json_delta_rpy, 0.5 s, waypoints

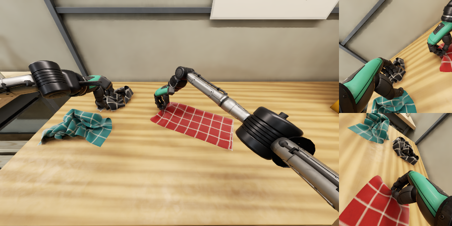R 642 35 862, -2 -2 -100, 41 91 -3, 0, tips 16 46 122, 21 57 126, 4 55 124, -12 51 122, -28 53 109. L 547 243 987, 25 0 -97, -97 0 -25, 50, tips 15 -14 124, 21 -79 125, 4 -79 125, -12 -79 121, -28 -82 110. Base. Head 0 35. Camera 151 0 1282, 73 0 -68, 0 -100 0

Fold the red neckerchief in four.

{"right": {"position": {"x": 4.0, "y": 9.7, "z": -6.5}, "rotation": {"roll": -0.5, "pitch": 0.2, "yaw": -0.2}, "thumb": {"thumb_x": 0.0, "thumb_y": -2.0, "thumb_z": 1.0}, "index": {"index_x": -1.0, "index_y": -4.0, "index_z": -1.0}, "middle": {"middle_x": -0.1, "middle_y": 1.0, "middle_z": 1.0}, "ring": {"ring_x": 0.0, "ring_y": 5.0, "ring_z": 0.0}, "little": {"little_x": 0.0, "little_y": 5.0, "little_z": 0.0}}, "left": {"position": {"x": 0.5, "y": 0.2, "z": -0.1}, "thumb": {"thumb_x": 0.1, "thumb_y": 0.2, "thumb_z": 0.0}, "index": {"index_x": 0.0, "index_y": -0.8, "index_z": 0.0}, "ring": {"ring_x": 0.0, "ring_y": -0.2, "ring_z": 0.0}, "little": {"little_x": 0.0, "little_y": -0.2, "little_z": 0.0}}, "base": {"forward": -0.3, "left": -0.6, "turn_left": 0.0}, "head": {"pan": 0.3, "tilt": -0.9}}
